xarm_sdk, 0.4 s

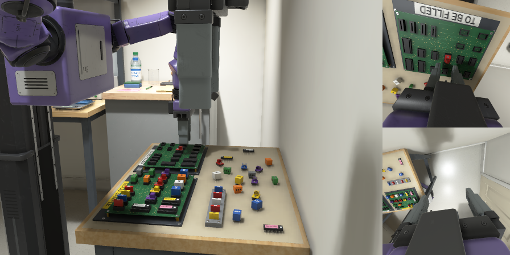R 518 -632 308, 0 0 -100, 0 -100 0, 94. L 393 22 63, 0 0 -100, 1 100 0, 29. Base. Camera 560 -996 357, -14 96 -24, 99 14 -1
right.set_servo_cartesian([518.5, -631.8, 307.7, -179.9, -0.1, 0.1])
right.set_gripper_position(850)
left.set_servo_cartesian([392.6, 21.9, 63.1, -179.8, 0.2, 179.3])
left.set_gripper_position(260)
base.move(0.0, 0.0, 0.0)

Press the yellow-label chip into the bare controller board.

right.set_servo_cartesian([519.3, -631.8, 307.2, -179.9, -0.1, 0.1])
left.set_servo_cartesian([482.8, 20.6, 63.2, -179.8, 0.1, 176.5])
left.set_gripper_position(258)
